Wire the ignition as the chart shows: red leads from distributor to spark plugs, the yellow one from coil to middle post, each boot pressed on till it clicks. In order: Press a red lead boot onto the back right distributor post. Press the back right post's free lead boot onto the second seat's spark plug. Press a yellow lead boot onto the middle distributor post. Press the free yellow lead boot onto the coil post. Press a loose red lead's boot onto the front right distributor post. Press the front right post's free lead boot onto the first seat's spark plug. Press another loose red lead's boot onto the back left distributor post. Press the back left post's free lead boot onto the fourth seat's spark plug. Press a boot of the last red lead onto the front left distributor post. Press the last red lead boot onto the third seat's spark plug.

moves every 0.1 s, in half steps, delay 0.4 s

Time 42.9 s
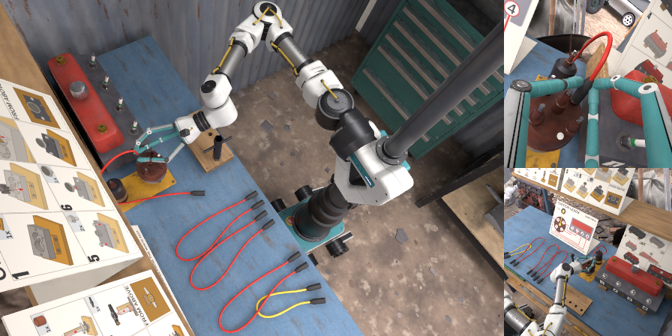C565 R446760369415534459456497590010t500486698i508508697m500510695e541726481

R502492499t500516494i484488492m514487492
Rt500499500i500500501m500500501
R502494499i501500500m499500500
Rt500499500i501501500m499501500
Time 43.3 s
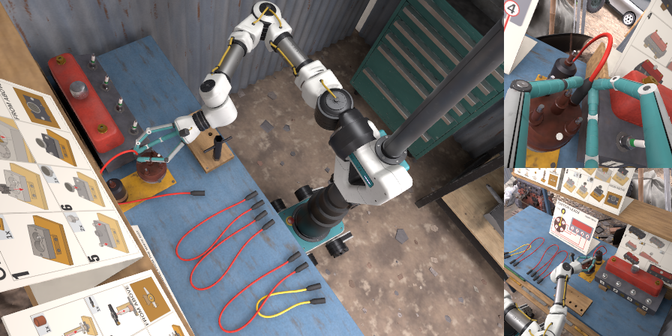C565 R446760369415534459456497590010t500486698i507508697m499510695e541726481

R502500499t500499500i502501499m499501499
Rt500498500i502502500m498501500
Rt500496500i503502500m497502500
Rt500497500m498501500
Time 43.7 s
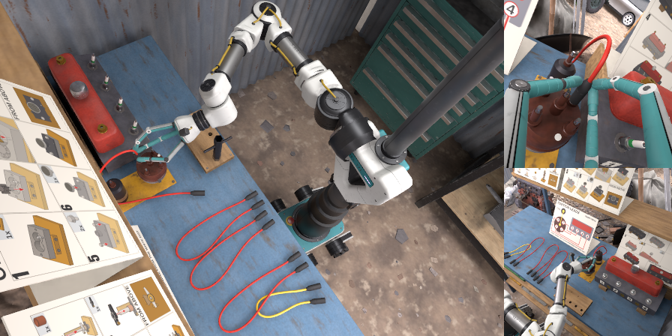C565 R446759369415534459456496590012t500484698i507508698m498510696e541725481

Ri505501500m493501501
Rt500500501i505500501m491499503
Rt500499501i505500502m490499503
Ri503500501m493499502
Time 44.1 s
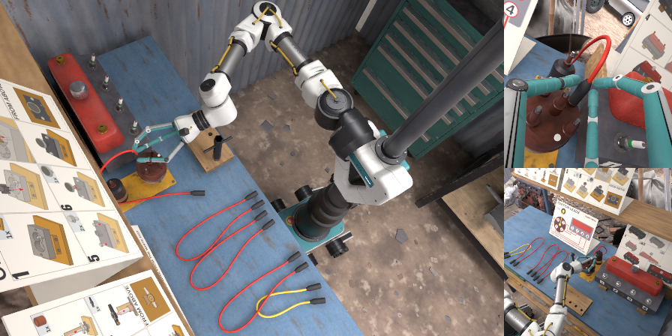C565 R446759369415534459456496590019t500480698i511510698m495512696e541725481

R507494502501500497500i502500501
R515490505504502492500
R531480510505504485500i501500500m499500500
R549472513510506473500
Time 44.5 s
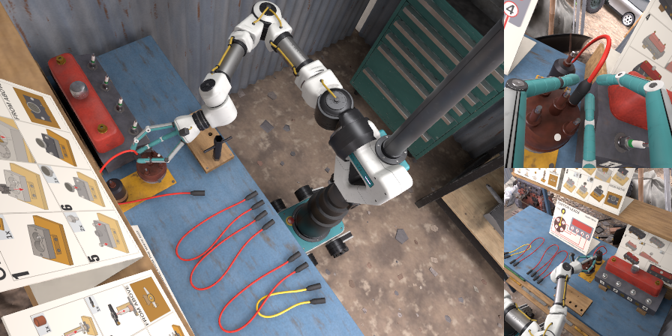C565 R446759369415534459456496590027t500479699i517511699m485511699e541725481

R562464512511508464500
R567462508513508459500
R566462502512508456500
R563464497512508456500e457490473
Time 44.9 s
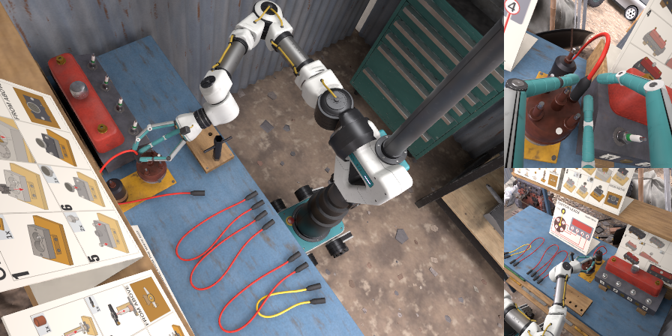C565 R449758370416539461457497590029t500479699i518511700m482511699e542725481

R561466493509510454500e449488465
R558468490509510454500e445484458
R553474488509510454500e444484454
R549480487509510454500
